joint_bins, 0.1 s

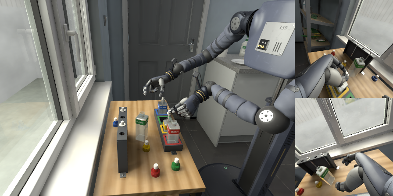R joints -5 50 -20 110 22 -23 92, 520 -243 177, 39 72 -57, 88 -48 0, 63, tips 15 8 125, 24 85 126, 7 86 126, -10 40 66, -22 39 60. L joints 30 -2 -86 87 -32 -99 161, 467 -105 144, 72 -39 -57, -48 -88 0, 0, tips 16 -37 124, 16 -59 125, 7 -45 63, -10 -43 56, -22 -42 51. Torso joints 778. Camera 776 546 556, -25 -86 -44, -97 26 3

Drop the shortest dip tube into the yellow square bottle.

128 128 128 128 128 128 128 166 128 128 128 128 128 128 128 128 128 128 128 128 128 128 128 127 127 127 123 127 132 131 1 128 128 128 128 128 128 128 128 128 128 128 128 128 128 128 128
